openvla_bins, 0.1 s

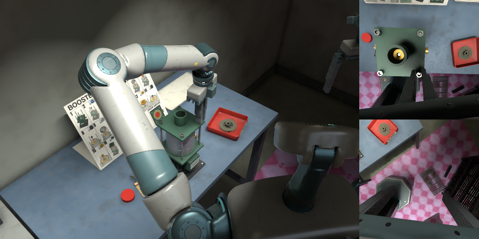R 548 -108 1079, 0 72 70, 99 -10 10, 128. L 75 -5 1188, 0 72 70, 51 -60 62, 14. Base. Camera 1088, 0 -72 -69

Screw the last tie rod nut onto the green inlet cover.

128 128 128 128 128 128 255 128 128 128 128 128 128 0 128 128 128
